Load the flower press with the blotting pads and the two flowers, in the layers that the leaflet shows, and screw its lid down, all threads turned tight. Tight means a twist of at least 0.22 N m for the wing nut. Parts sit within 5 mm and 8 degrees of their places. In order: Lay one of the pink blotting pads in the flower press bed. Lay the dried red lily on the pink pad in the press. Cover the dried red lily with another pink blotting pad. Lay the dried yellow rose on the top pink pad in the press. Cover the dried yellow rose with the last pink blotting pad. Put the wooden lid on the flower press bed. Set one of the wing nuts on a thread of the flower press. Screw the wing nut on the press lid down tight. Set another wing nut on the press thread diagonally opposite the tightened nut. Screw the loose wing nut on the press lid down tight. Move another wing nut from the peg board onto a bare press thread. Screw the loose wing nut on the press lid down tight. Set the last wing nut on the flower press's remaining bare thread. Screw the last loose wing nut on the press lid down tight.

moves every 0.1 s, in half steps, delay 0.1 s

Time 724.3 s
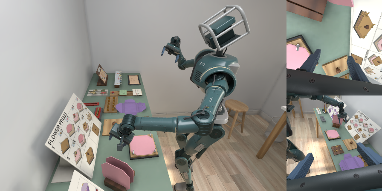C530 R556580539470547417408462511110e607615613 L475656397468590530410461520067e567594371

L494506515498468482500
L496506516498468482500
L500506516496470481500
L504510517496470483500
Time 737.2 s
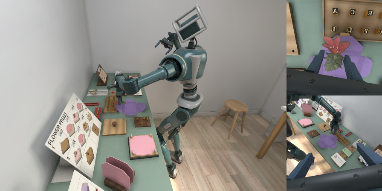C530 R548580594442547434419462544110e622615644 L469669502500600500503500600049e496595434

B440534526
B441533526
B442532525
B444531525
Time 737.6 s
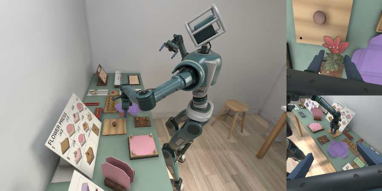C530 R556580563447547429416462537110e626615619 L485669464500600500495500600049e518595399

B448530523
B452527521
L500500502 B457525519
B462522517
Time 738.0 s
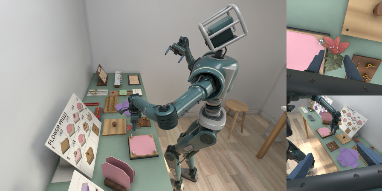C530 R565580537452547426413461531110e631615598 L501669435500600500488500599049e538595371

B468519514
B474515511
B480511509
B487507506
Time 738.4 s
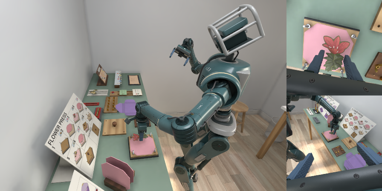C530 R571580523455547424412461528110e634615586 L510669418500600500484500599049e550595357

hold
hold
hold
hold
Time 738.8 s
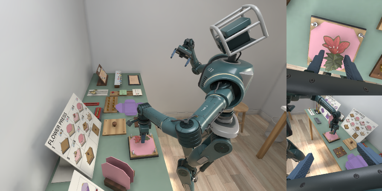C530 R571580523455547424412462528110e635615585 L511669417500600500484500599049e551595355

hold
hold
hold
L504516502500496500500
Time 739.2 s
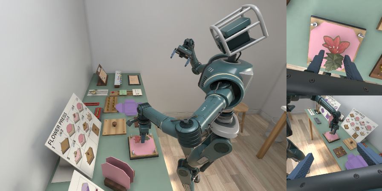C530 R571580522455547424412462528110e635615585 L511669417500600500484500599049e551595355

L508534503500492500500
L508540503500492500500
L506538503500494500500
L502532500500496500500
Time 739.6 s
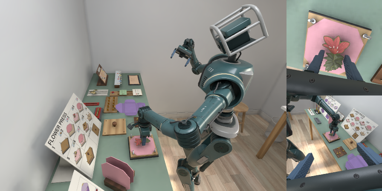C530 R571580522455547424412462528110e635615585 L513677418500600500478500598049e550598357

L500524500
L500514500
L500504500500500500514
hold
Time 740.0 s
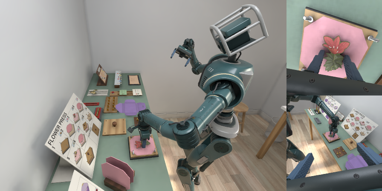C530 R571580522455547424412462528110e635615585 L513680418500600500478500597050e550599357

hold
hold
L500498500
L500484502
